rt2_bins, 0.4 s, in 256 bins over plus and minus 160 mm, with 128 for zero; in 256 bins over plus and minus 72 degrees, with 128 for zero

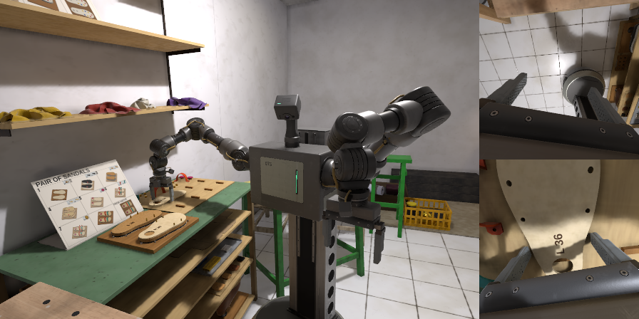R 295 -676 28, 0 0 -100, -41 91 0, 107. L 456 439 191, 0 0 -100, 0 -100 0, 110. Base. Camera 1096 707 568, -70 -68 -22, -69 72 -5

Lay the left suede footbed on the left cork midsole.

0 128 128 128 128 128 128 115 128 128 128 128 128 128 0 128 128 128
